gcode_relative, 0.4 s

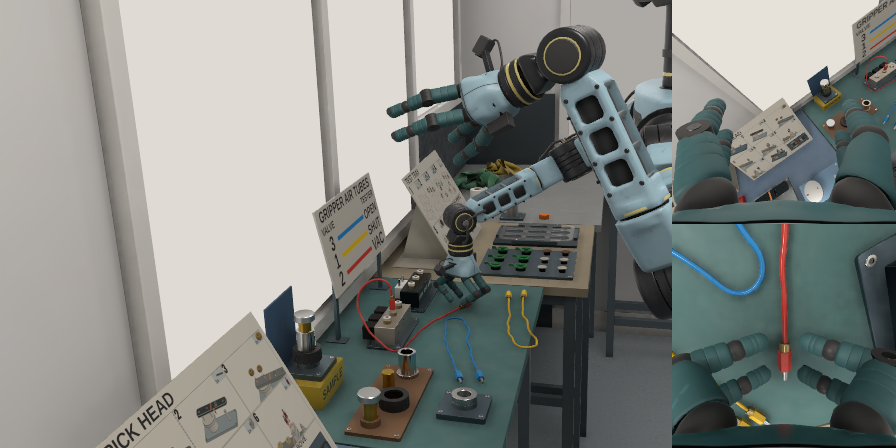R 502 -273 12, -1 0 -100, 89 -46 -1, 24, tips 19 -20 109, 19 20 109, -19 21 109, -19 -21 109. L 395 439 559, 85 -21 -48, -43 -80 -41, 112, tips 19 66 131, 19 -66 131, -19 -66 131, -19 66 131. Base. Camera 147 1458 737, 35 -90 -27, -94 -34 -7

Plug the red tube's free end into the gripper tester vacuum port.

T1 G91 G1 X0.5 Y-1.0 Z-11.6 A-0.2 B-0.1 C0.0 S24.6
